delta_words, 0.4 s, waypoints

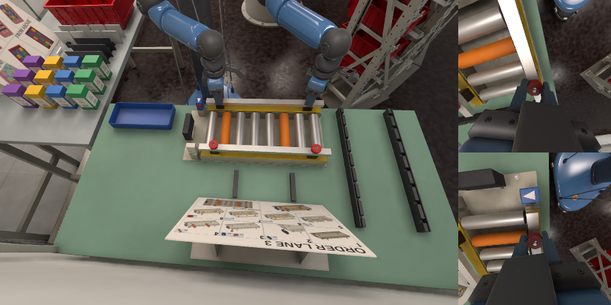R -76 618 530, 0 100 0, -1 0 100, 30. L 260 617 503, 0 100 0, 52 0 86, 30. Base. Camera 730, -6 90 43, 100 6 0

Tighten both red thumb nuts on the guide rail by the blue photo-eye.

R right 0 tipaway 0 open 15 L left 1 down 1 tipaway 0 open 14 B500500500
